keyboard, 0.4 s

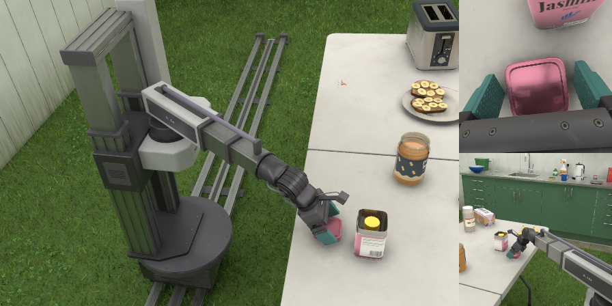R 189 1001 867, 55 82 -14, -24 0 -97, 94. Camera 1764, -6 63 77, 100 10 0

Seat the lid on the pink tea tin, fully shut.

> s1 x40
